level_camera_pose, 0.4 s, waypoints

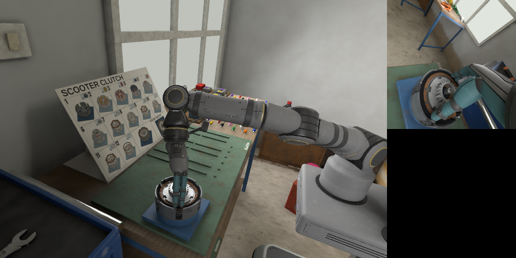R -7 369 405, 0 100 0, 7 0 -100, 81, tips 13 -9 104, 18 88 105, 3 88 105. Base. Camera 1279, 3 45 89, 100 -7 0
R498592351500600500507500400081t500500500i500500500m500500500 B500500500

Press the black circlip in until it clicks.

R498595351500600499507499400081i500499500m501500500
